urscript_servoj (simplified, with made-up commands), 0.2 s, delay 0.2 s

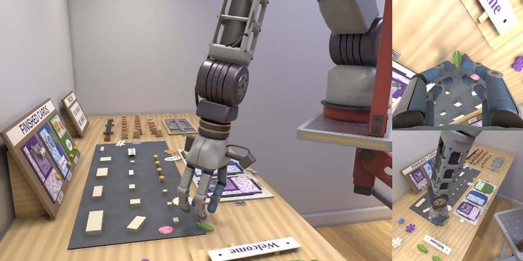R joints -69 46 114 -25 14 2, 454 486 39, 14 8 -99, -3 100 8, 20, tips 18 -18 146, 18 18 147, -18 18 147, -18 -18 147. Torso joints 484. Base. Camera 142 1018 351, 50 -83 -24, -86 -52 0
servoj([-1.2098, 0.7970, 1.9980, -0.4418, 0.2400, 0.0400])
rq_move(215)
set_thumb([0.018, -0.018, 0.146])
set_index([0.018, 0.018, 0.147])
set_middle([-0.018, 0.018, 0.147])
set_ring([-0.018, -0.018, 0.147])
set_torso([0.484])
set_base([0.000, 0.000, 0.0000])

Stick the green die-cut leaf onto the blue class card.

servoj([-1.2107, 0.8360, 1.9912, -0.5326, 0.2060, 0.1416])
rq_move(214)
set_index([0.018, 0.019, 0.147])
